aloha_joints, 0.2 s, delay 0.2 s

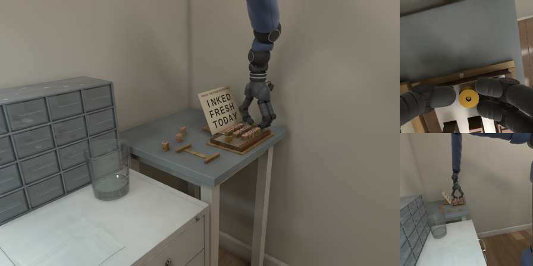R joints -8 114 -114 90 32 23 -9, -138 -995 26, -1 0 -100, -21 98 0, 23, tips 0 -24 158, 15 20 159, -15 24 160. Torso joints 675. Base. Camera 445 -89 409, -34 -87 -36, -93 37 -1
[-0.134, 1.990, -1.994, 1.578, 0.559, 0.399, -0.164, 0.15, 0.000, -0.024, 0.158, 0.015, 0.020, 0.159, -0.015, 0.024, 0.160, 0.675, 0.000, 0.000, 0.000]

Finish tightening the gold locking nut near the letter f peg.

[-0.137, 1.990, -1.991, 1.580, 0.559, 0.398, -0.172, 0.16, 0.000, -0.025, 0.158, 0.015, 0.023, 0.160, -0.015, 0.023, 0.160, 0.675, 0.000, 0.000, 0.000]
